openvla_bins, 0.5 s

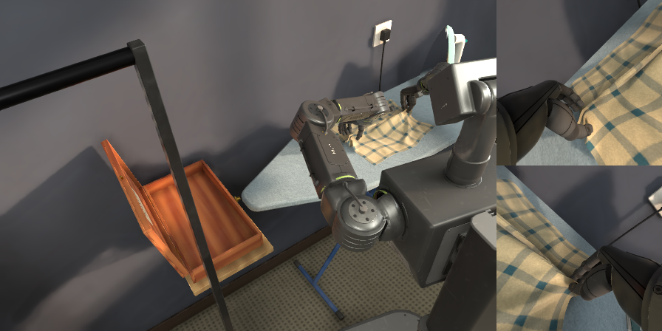R 598 -215 1398, 11 74 67, -47 -55 69, 0, tips 13 28 104, 19 41 105, 4 40 106, -11 38 102, -23 39 92. L 377 -112 1322, 11 74 66, 47 55 -69, 33, tips 13 -17 104, 18 -62 105, 4 -62 105, -11 -62 102, -23 -65 92. Base. Camera 880, -11 -74 -67

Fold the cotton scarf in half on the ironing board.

128 128 128 128 128 128 0 128 128 128 128 128 128 128 128 128 128 128 128 128 128 128 126 127 130 128 128 128 103 128 128 128 128 128 128 128 128 128 128 128 128 128 128 128 128 128 128
